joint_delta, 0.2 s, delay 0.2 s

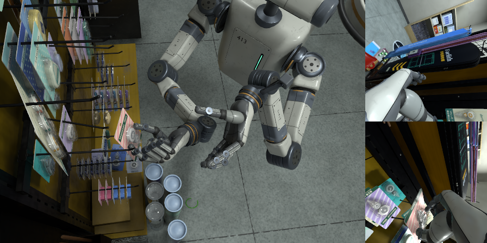R joints 64 4 -68 84 -57 -83 -33, 573 -46 712, 39 -73 56, 86 50 6, 26, tips 15 18 124, 14 73 125, 6 45 63, -10 43 55, -22 42 50. L joints 65 21 -31 130 5 -101 154, 500 96 801, 81 -53 24, -58 -72 38, 96, tips 15 12 123, 21 -106 124, 4 -106 125, -13 -107 122, -28 -104 102. Torso joints 190. Camera 741 181 1381, -37 -22 -90, -62 78 6

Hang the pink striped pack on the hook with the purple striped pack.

R506508508472504526523485t503529492i504471491m500500501r500500500l501500500
